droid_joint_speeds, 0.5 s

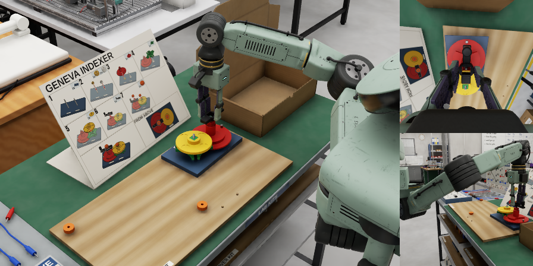R joints 63 116 -77 90 116 -101 116, 713 -109 131, 0 0 -100, -99 -12 0, 32. Torso joints 552. Base. Camera -90 769 926, 56 -58 -59, -72 -69 0

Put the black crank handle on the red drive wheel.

[0.01, -0.05, -0.02, 0.06, -0.04, 0.04, 0.03, 0.80, 0.000, 0.000, 0.000, 0.000]
